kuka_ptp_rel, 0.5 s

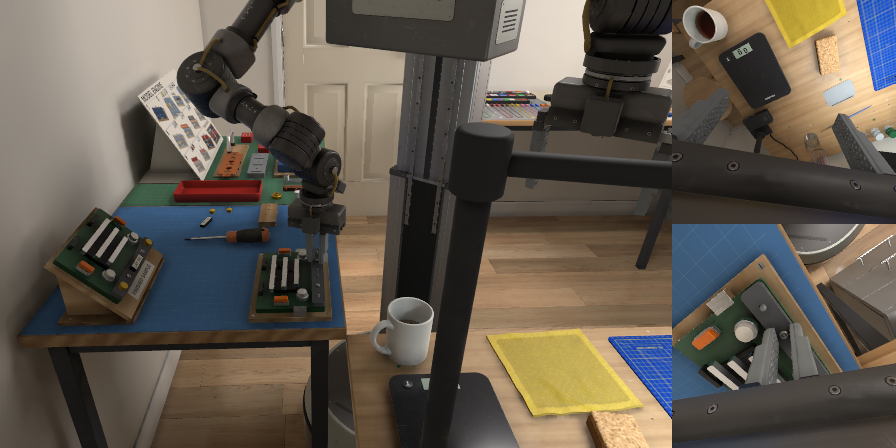R joints 50 9 -103 96 -74 -41 157, 304 -64 45, 0 0 -100, -30 95 0, 14. L joints -42 132 17 127 -46 6 152, 398 412 363, 0 0 -100, 0 100 0, 110. Torso joints 927. Camera 998 479 590, -72 -51 -47, -59 81 2

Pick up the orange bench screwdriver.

R: PTP_REL {A1 5.67, A2 -0.15, A3 -5.42, A4 5.62, A5 0.91, A6 3.24, A7 -3.87}
L: PTP_REL {A1 0.02, A2 0.04, A3 0.02, A4 0.06, A5 -0.01, A6 -0.01, A7 0.08}
